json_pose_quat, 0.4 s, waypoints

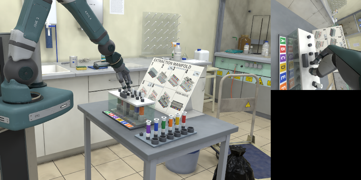R 264 434 159, 38 -4 -92, -9 99 -8, 11, tips 15 28 124, 16 65 126, 6 43 74. Base. Camera 827 -632 464, -43 87 -25, 89 45 3
{"arm": {"position": [0.264, 0.434, 0.159], "rotation": [0.193, -0.050, 0.979, -0.033], "gripper": 0.011, "thumb": [0.015, 0.028, 0.124], "index": [0.016, 0.065, 0.126], "middle": [0.006, 0.043, 0.074]}, "base": [0.000, 0.000, 0.000]}

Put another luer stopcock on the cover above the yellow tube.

{"arm": {"position": [0.271, 0.437, 0.177], "rotation": [0.192, -0.022, 0.981, -0.009], "index": [0.015, 0.064, 0.125], "middle": [0.007, 0.043, 0.074]}}
